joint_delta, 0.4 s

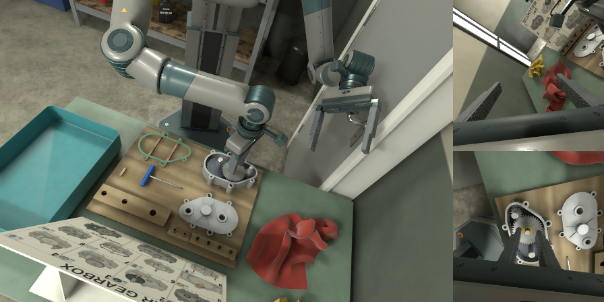R joints 63 5 -79 80 -118 92 22, 597 66 82, 1 0 -100, 76 -65 0, 33. L joints 8 27 4 128 38 -63 132, 643 289 268, 88 -32 -36, -48 -55 -68, 128. Torso joints 814. Base. Camera 1041 -102 757, -58 17 -79, 4 98 18

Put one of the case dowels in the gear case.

R506581538537467424499500 B500500500
